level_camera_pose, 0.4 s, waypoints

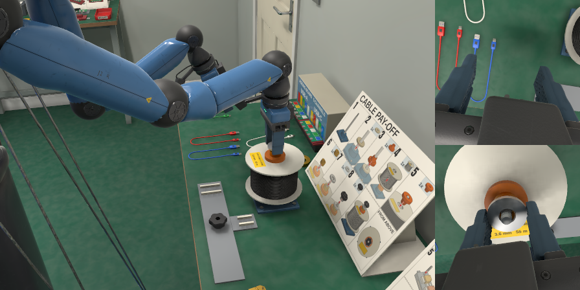R 126 642 980, 1 100 0, 22 0 -98, 43. L -1 611 1178, 41 91 6, 14 0 -99, 70. Base. Camera 1630, -2 54 84, 100 4 0
R531661495501600500522500402043 L500653545541591506514500401070 B500500500

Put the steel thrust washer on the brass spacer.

R532663495501600500522500402033
